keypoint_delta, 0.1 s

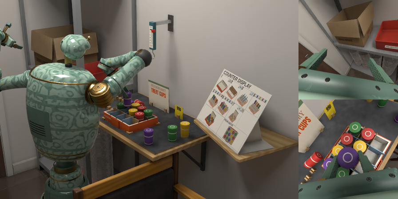R -136 858 2307, 56 82 -8, -13 -1 -99, 51. L -846 611 2589, 19 41 89, 75 53 -40, 110. Base. Camera 1033, 0 36 93, 100 1 0

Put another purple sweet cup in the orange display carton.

R500513499498501496499501506 L500500500 B500500500
